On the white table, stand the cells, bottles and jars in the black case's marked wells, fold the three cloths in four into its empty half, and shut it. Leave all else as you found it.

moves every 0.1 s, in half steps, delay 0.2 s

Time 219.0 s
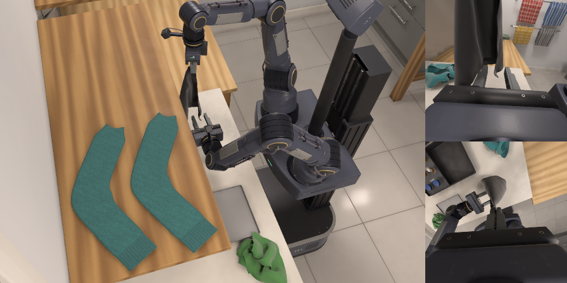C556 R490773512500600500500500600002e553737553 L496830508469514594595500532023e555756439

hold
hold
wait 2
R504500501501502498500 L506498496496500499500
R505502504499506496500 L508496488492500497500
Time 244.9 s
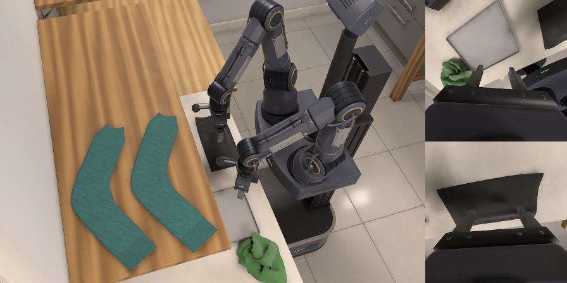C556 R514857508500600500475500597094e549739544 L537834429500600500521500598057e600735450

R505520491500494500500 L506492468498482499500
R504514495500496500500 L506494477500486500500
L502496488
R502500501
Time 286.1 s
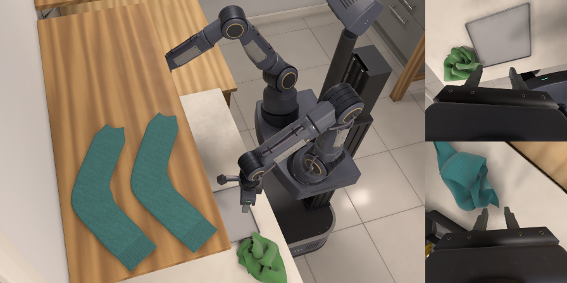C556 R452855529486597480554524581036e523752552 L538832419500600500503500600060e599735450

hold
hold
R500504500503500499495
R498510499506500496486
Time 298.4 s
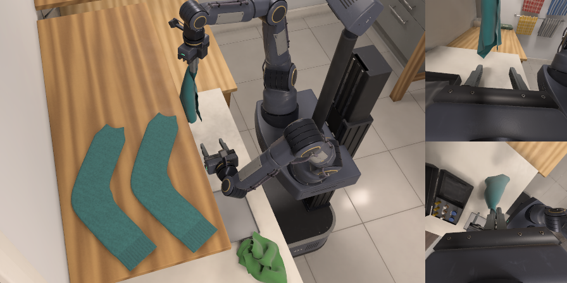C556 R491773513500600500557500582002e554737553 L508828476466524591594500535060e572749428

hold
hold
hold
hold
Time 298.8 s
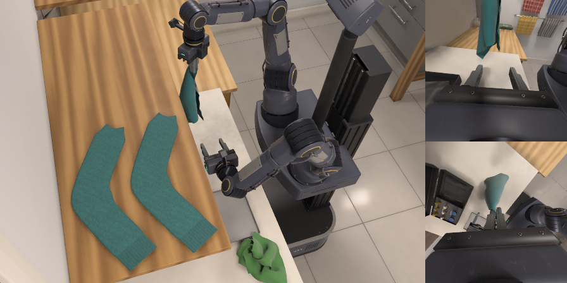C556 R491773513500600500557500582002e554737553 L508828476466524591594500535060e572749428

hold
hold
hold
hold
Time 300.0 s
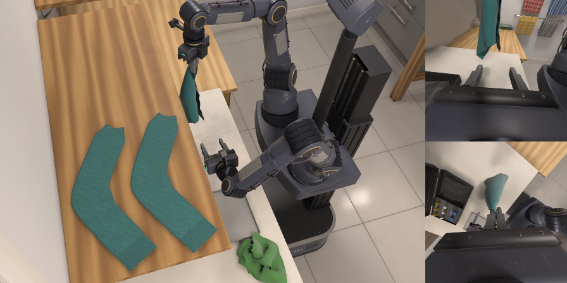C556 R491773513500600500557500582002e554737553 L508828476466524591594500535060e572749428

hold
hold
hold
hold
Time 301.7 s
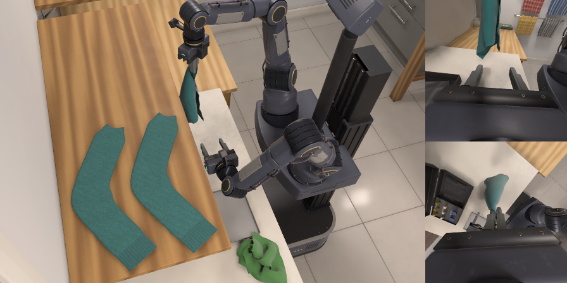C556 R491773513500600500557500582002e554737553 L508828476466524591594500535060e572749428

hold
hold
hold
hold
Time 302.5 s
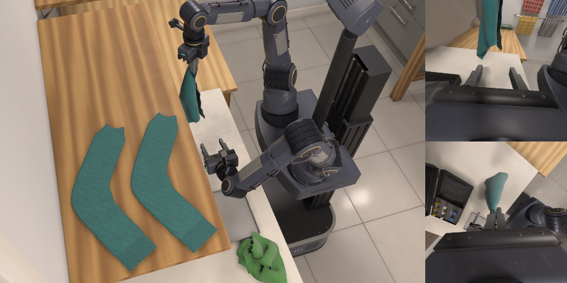C556 R491773513500600500557500582002e554737553 L508828476466524591594500535060e572749428

hold
hold
hold
hold
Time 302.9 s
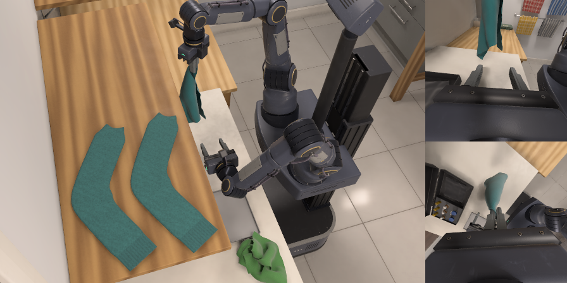C556 R491773513500600500557500582002e554737553 L508828476466524591594500535060e572749428

hold
hold
hold
hold
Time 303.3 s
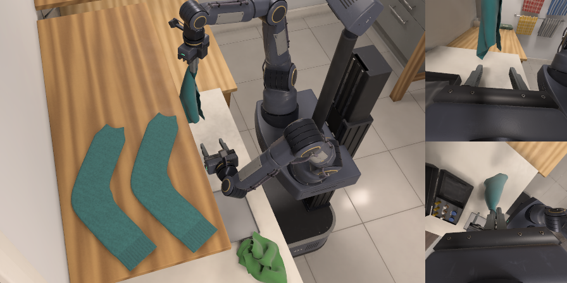C556 R491773513500600500557500582002e554737553 L508828476466524591594500535060e572749428

hold
hold
hold
hold
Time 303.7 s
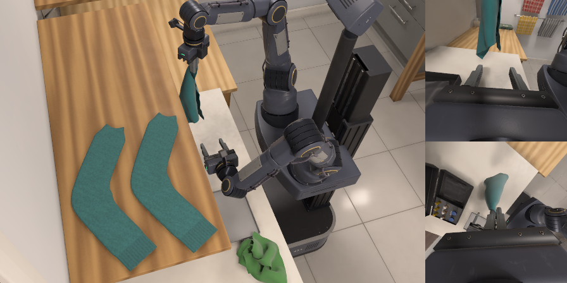C556 R491773513500600500557500582002e554737553 L508828476466524591594500535060e572749428

R502504501 L501502504500500500497
R502508501 L499506508498500499494
R502514501 L499512515496500499500
R503518503 L499514516496500499496
R503522503 L496518520494500498500
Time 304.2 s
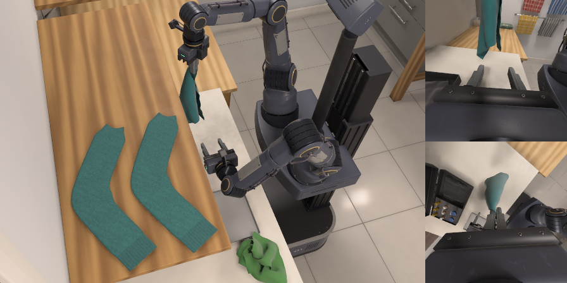C556 R491775513500600500557500582002e554737554 L507829478466526590594500535054e571749429

R502526501 L494520523494500498495
R502526501 L494522523494500498500
R502526501 L495522521494500498497
R502524501 L496518520494500498500
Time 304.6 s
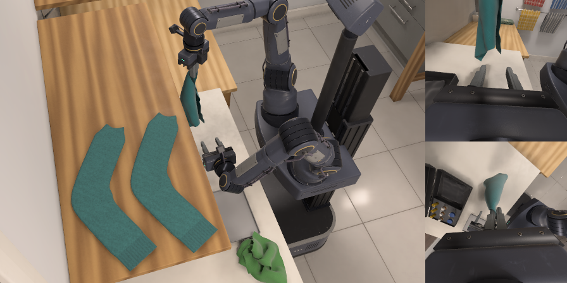C556 R491781513500600500557500582002e555737555 L506834482466530589594500535045e567750430

R502520501e505498497 L496516518494500498500
R502514501 L497512514
R502510501 L499508508497500501500
L501504504
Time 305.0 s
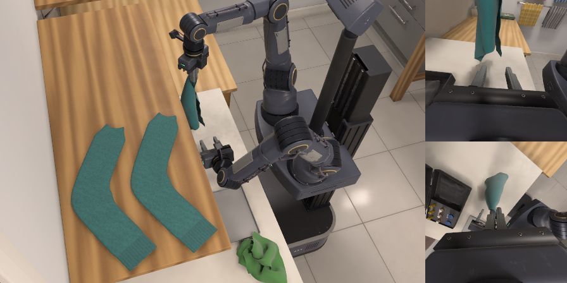C556 R491785513500600500557500582002e556736556 L505838486467533588594500535042e565751432

R504500501 L501500503498500499497
hold
L502498501500500500500
hold
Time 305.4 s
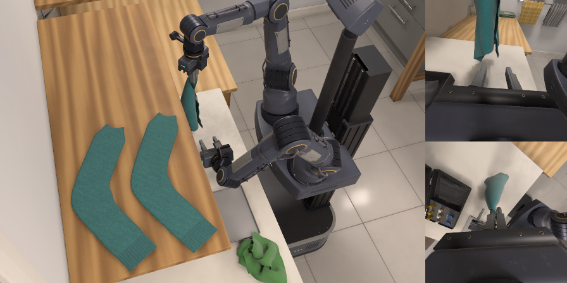C556 R491786513500600500557500582002e556736556 L504838487467534588594500535042e564751433

hold
hold
hold
hold
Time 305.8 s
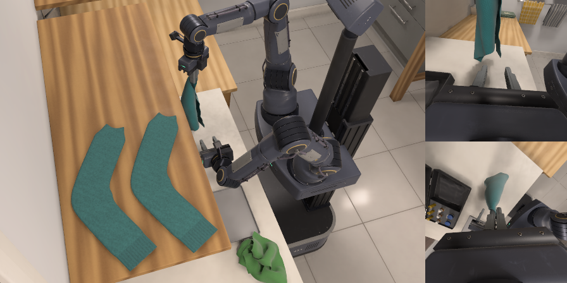C556 R491786513500600500557500582002e556736556 L504838487467534588594500535039e564751432

hold
hold
hold
hold
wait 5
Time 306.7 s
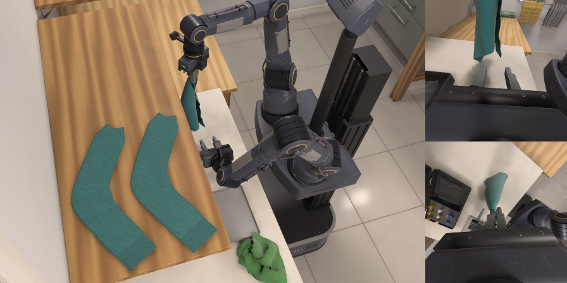C556 R491786513500600500557500582002e556736556 L504838487467534588594500535039e564751432

hold
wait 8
L500500506502498501500
L499502515504496501497
L501504523506494502500
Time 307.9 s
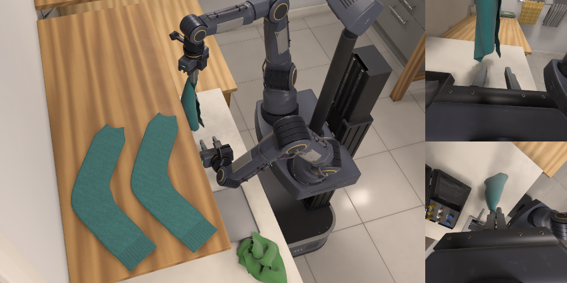C556 R491786513500600500557500582002e556736556 L504838487467534588594500535039e564751432

L499504529507492504500
L497504535509490505500
L497506541511488506494
L495506545511488506500
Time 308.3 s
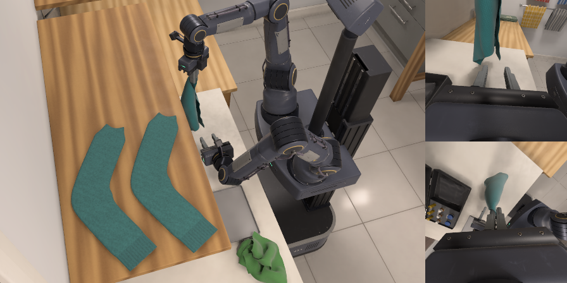C556 R491786513500600500557500582002e556736556 L504839492462529588592500540036e561753433

L494506542509488503500
L490506541506492502500
L487508540
L484508535
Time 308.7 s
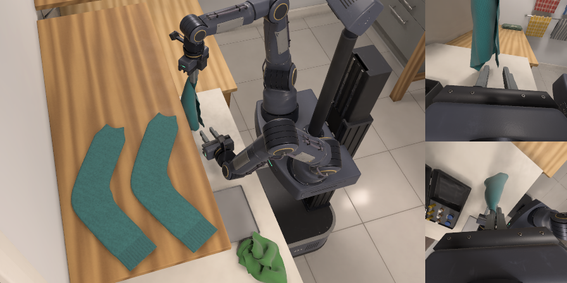C556 R491786513500600500557500582002e556736556 L502841501454521586588500548030e555757435

L487506527
L490502522
L495502515
L497500508
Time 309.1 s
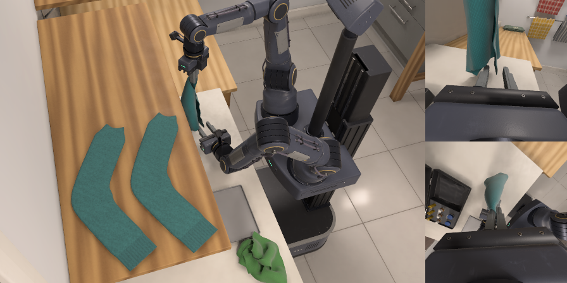C556 R491786513500600500557500582002e556736556 L499843508453521586588500548030e551759438

hold
L502498501
hold
hold
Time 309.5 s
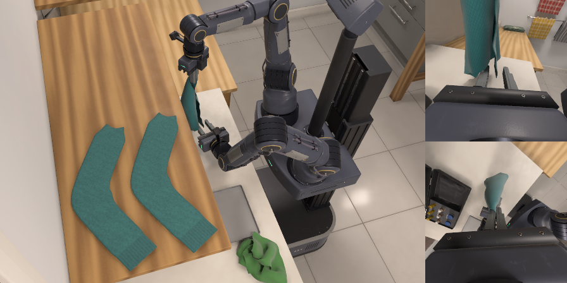C556 R491786513500600500557500582002e556736556 L498843510453521586588500548030e551759439

hold
L503500499
hold
L503498499
hold
hold
hold
L502500501502500501470
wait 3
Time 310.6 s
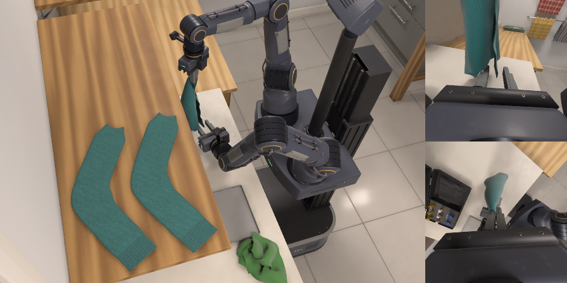C556 R491786513500600500557500582002e556736556 L498843509453520586588500548030e550760439

hold
hold
hold
hold
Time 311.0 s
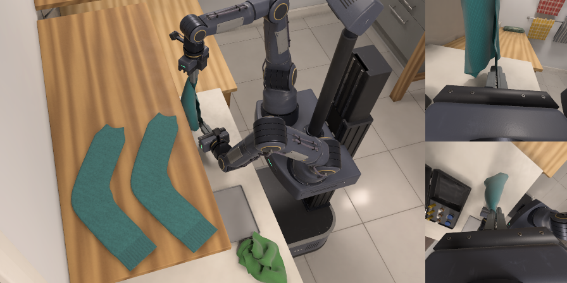C556 R491786513500600500557500582002e556736556 L498843509453520586588500548002e550760439

R504498501498502499500 L504494493496502499500
R505500504497504497500 L509492486492502497500
R506500506496508494500 L511488479487504496500
R506500506494510492500 L514484471484504492500
R508500509491512489500 L518478464480506489500
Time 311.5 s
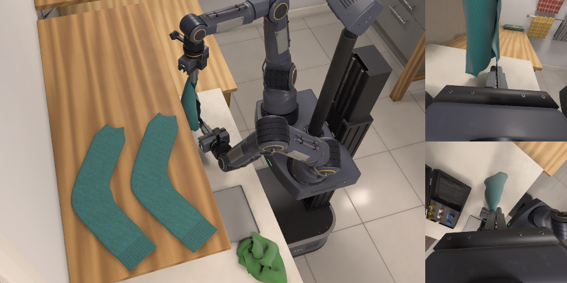C556 R491786513502600498558500581002e556736557 L499842507454524586588500547002e555756438

R511500512490516486500 L522476459479508489500
R513500513486518485500 L524470453475508487500
R515502513484518484500 L527466450473508487500
R515504518482518484500 L529460451470508488500
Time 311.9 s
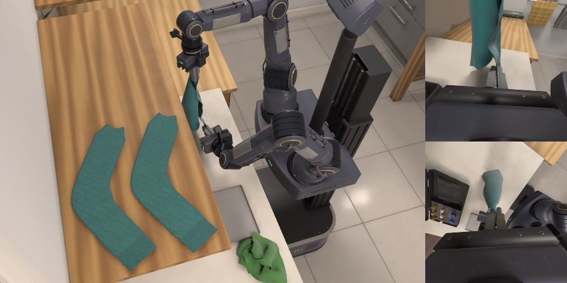C556 R493787515510599491566500575002e555737559 L503838499461540583590500543002e568747437

R517504518484518486500 L530460455470508488500
R517504518482520485500 L530456453468508487500
R518504516482518485500 L532456456468506487500
R516504516484518486500 L529454463470506488500
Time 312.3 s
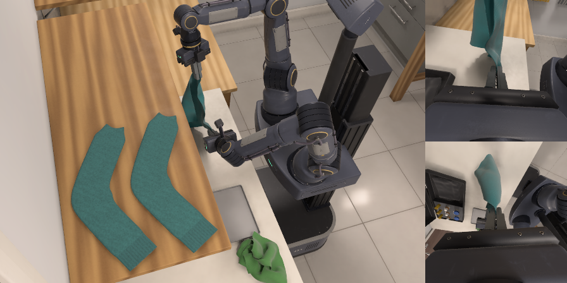C556 R496788519519595477576501565002e556737565 L509829488470560574593500538002e586740439

R518506516483518488500 L527452471470506488500
R518508516482516490500 L526452479468506487500
R517508518482516490500 L525450483468504487500
R518506516484516490500 L523450482468504489500
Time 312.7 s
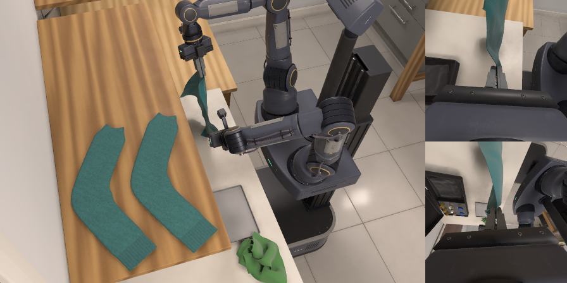C556 R499789522524589461584501554002e559737572 L514819481478578559594500534002e597737440

R518508516484516490500 L523450487468504489500
R516510516484516492500 L522450492470502488500e509496516
R516510516484514492500 L520450498470502488500e501496522
R514510515485512493500 L518454502470502490500
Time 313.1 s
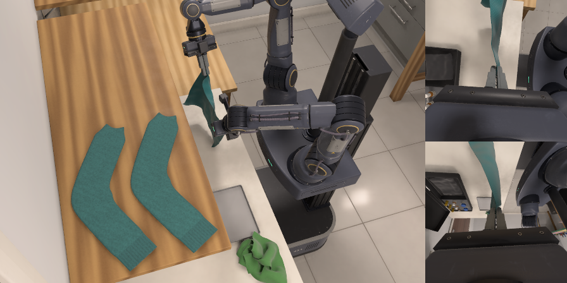C556 R502791526525582448590500543002e563738579 L519809477486591539595501532002e602736441

R515510513487510496500 L516458501472500490500
R514506509489510496500 L514464503477500492500
R512504508492508497500 L512470502483500494500
R508504507494506498500 L510476501487502496500
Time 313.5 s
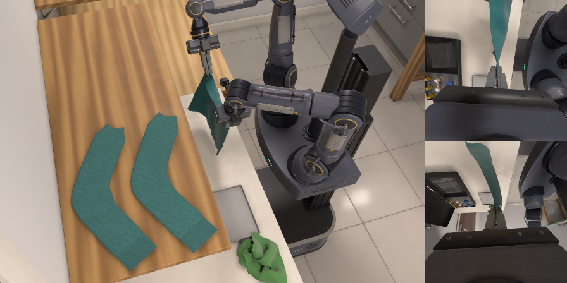C556 R505794529523574437593501536002e567740584 L522799477493598519595500532002e601736445

R505502504496504499500 L508484501491502497500
R504502501 L506492502494500498500
hold
R502498501500500500500
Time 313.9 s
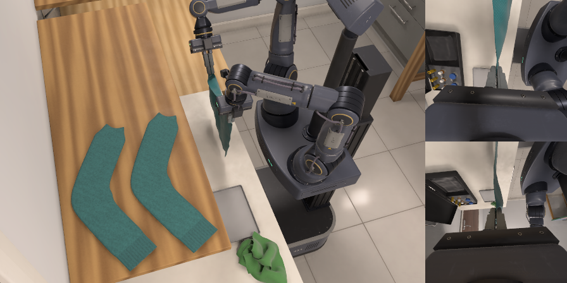C556 R506794530522571433595500532002e569740585 L524795478496599510595501532002e600735447

hold
hold
L503498497
R503500503 L504498495
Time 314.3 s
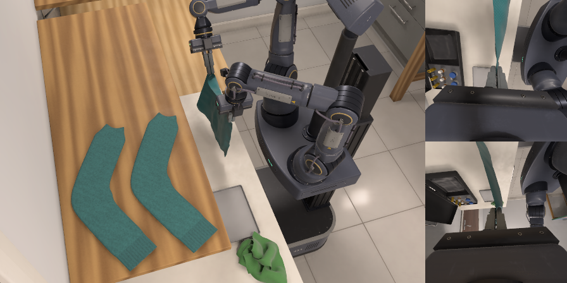C556 R506794530522571433595500532002e569740585 L524795478496599510595500532002e600735447

R503500505 L504498493
R500498506 L504500493
R500498506 L504500493
R500498506 L504498493
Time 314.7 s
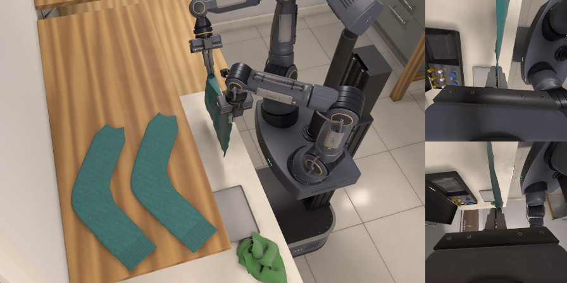C556 R506795531522571433595500532002e569740585 L524794477496599510595500532002e601735447

R503498497 L502498501
hold
hold
hold
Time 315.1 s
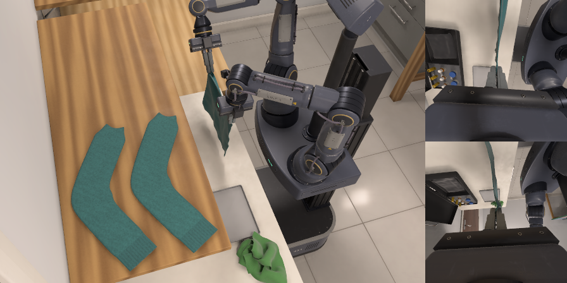C556 R506795531522571433595500532002e569740585 L524795476496599510595500532002e601735447

hold
hold
hold
hold
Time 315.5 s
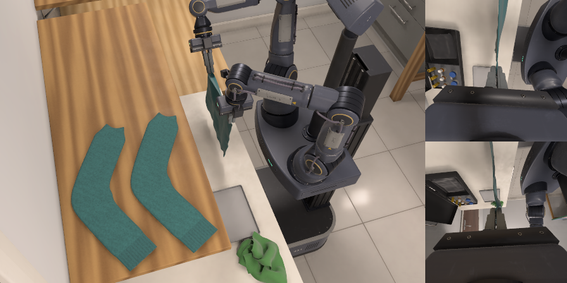C556 R506794531522571433595500532002e569740585 L524795476496599510595500532002e601735447

hold
hold
hold
hold
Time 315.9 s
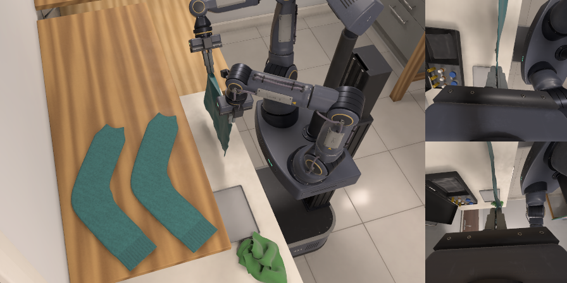C556 R506794531522571433595500532002e569740585 L524795476496599510595500532002e601735447

hold
hold
hold
hold
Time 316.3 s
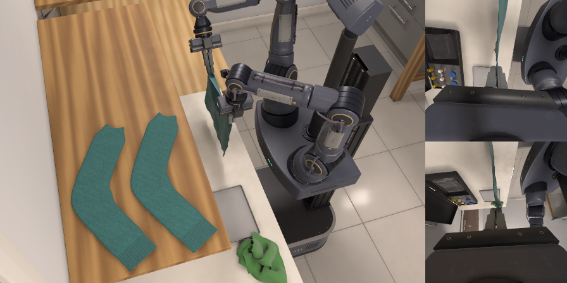C556 R506794531522571433595500532002e569740585 L524795476496599510595500532002e601735447

hold
hold
R508504501 L508504501
R516508503 L516508503
R523512506 L523512508
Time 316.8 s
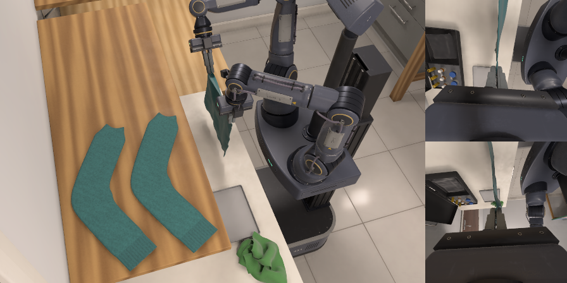C556 R506795531522571433595500532002e569740586 L524795476496599510595500532002e601735447

R529516508498500499500 L528516510
R533524509 L535524510501500498500
R533530509 L535530510
R523538506 L523538506
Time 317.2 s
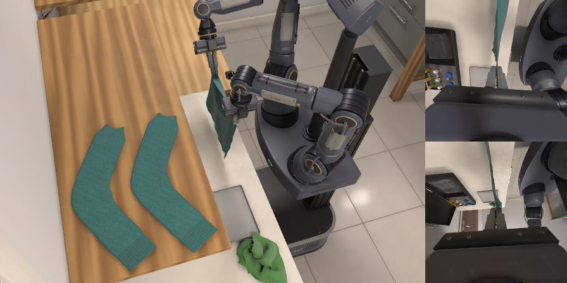C556 R512799533522570433595500532002e573742590 L530799478497599510595500532002e604736444

R510544501 L510544501
R489546494 L489546494
R470542488 L470540488
R461538485 L459538484
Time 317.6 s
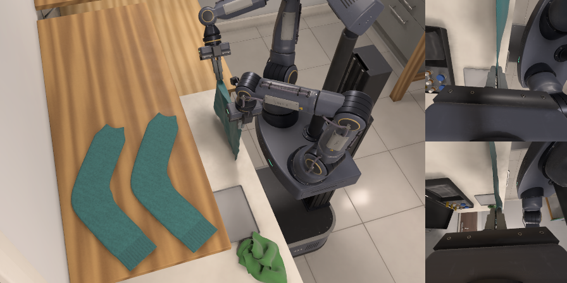C556 R513808533522570433595500532002e572741589 L532808479497599510595500532002e604736444

R456536485 L456536485
R456536485 L458536486
R459538484 L459538484
R459540484 L459540484
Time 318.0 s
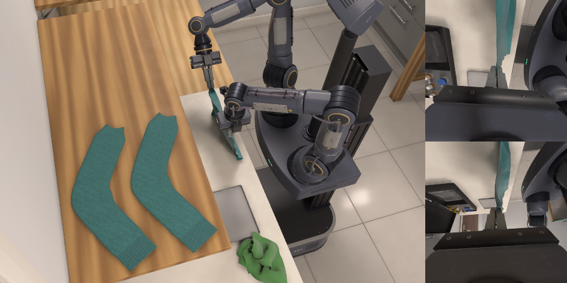C556 R504817530523570433595500532002e560738575 L522817476497599510595499532002e596736449

R459538484 L460538487
R460538487 L460538487
R462538487 L461538485e453512520
R461540485 L461540485
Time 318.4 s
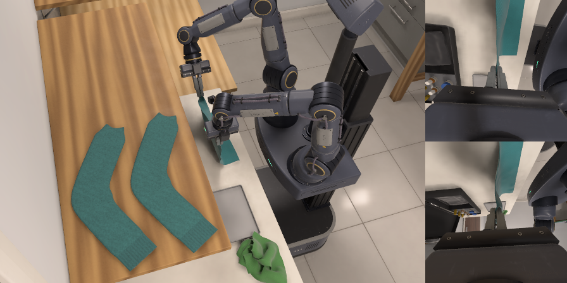C556 R495826527523570433595500532002e546740564 L513826473497599510595499532002e585737452

R459540484 L461540485
R459538484e443528462 L460538487
R459538484 L460540487
R461538485 L459538484
